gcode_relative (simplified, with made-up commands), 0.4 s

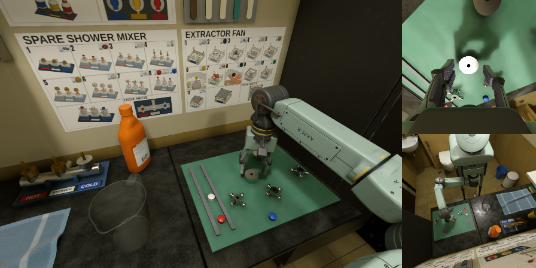R 611 -291 62, 0 0 -100, -45 -89 0, 61. Base. Head -13 34. Camera 242 -21 489, 80 -19 -57, -23 -97 0

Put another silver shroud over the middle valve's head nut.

G91 G1 X0.1 Y0.0 Z-24.0
